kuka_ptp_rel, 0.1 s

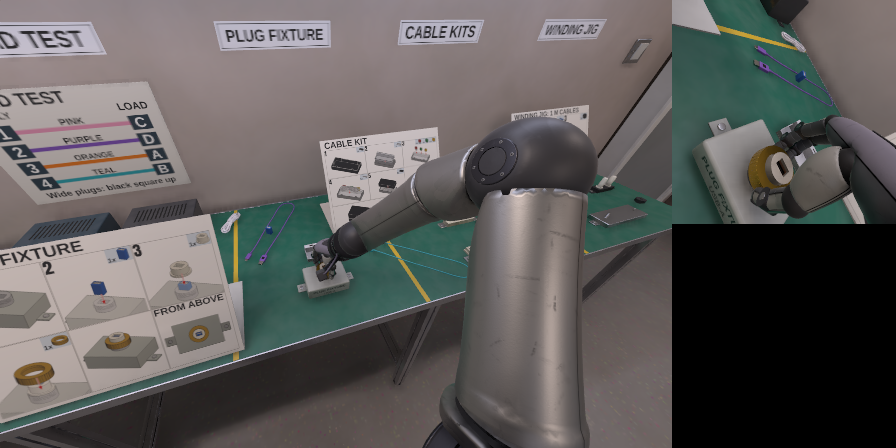R joints 150 25 -1 116 59 5 -89, 506 -217 857, 0 0 -100, 99 15 0, 39, tips 13 13 105, 20 65 105, 5 64 105, -8 34 48. Torso joints 674. Base. Camera 125 -43 1357, 67 -36 -64, -48 -88 0

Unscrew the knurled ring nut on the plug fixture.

PTP_REL {A1 -2.16, A2 0.28, A3 -0.75, A4 -4.72, A5 -5.88, A6 -10.00, A7 -4.04}
GRIP(24.3)
SET_ring({ring_x 0.0, ring_y 1.3, ring_z -1.1})
